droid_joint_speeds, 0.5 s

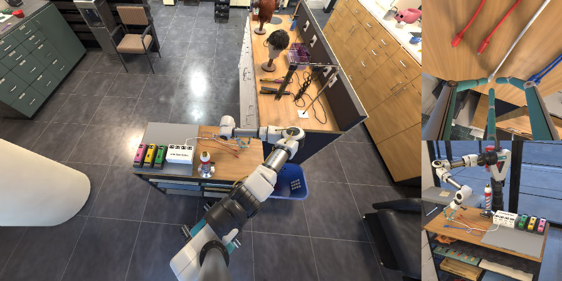R joints 7 90 -29 120 72 -104 88, 272 -608 31, -42 -38 -82, 58 -81 7, 22, tips 0 -17 200, 15 9 200, -15 8 200. Torso joints 368. Base. Head -42 60. Camera 49 -57 1026, 37 -33 -87, -67 -74 0

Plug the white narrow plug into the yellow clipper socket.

[-0.01, -0.05, -0.01, -0.02, -0.05, -0.01, -0.03, 0.87, 0.000, 0.000, 0.000, 0.000, 0.000, 0.000, 0.000, 0.000, 0.000, 0.000, 0.000, 0.000, 0.000, 0.00, 0.00]
